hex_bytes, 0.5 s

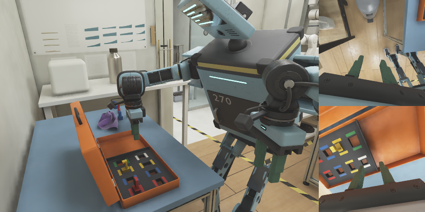R -110 384 723, -1 100 0, -31 0 95, 39. L 236 294 372, 0 100 0, -11 0 99, 44. Base. Camera 1293, -1 34 94, 100 3 0

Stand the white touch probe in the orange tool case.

6CEDB68568097FD8CEA5B800800800800800800998800800800
